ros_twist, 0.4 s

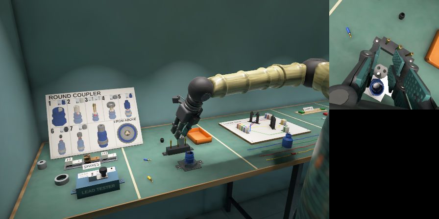R 712 -218 138, 51 -6 -86, -11 -99 1, 25. Camera 127 358 496, 73 -62 -31, -65 -76 -2

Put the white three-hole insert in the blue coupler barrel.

twist: {linear: {x: 0.011, y: 0.003, z: -0.009}, angular: {x: 0.00, y: -0.02, z: -0.05}}
gripper: {position: 0.001}
